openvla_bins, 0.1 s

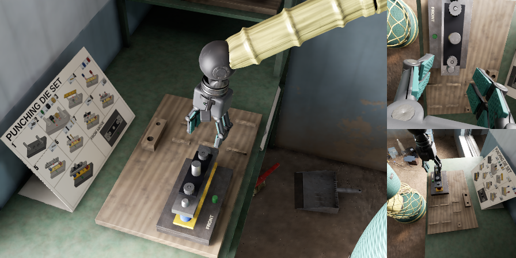R 36 5 1122, -8 67 74, -84 -44 31, 70. Camera 1080, -1 -69 -72

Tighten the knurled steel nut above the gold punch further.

131 124 123 130 121 134 158
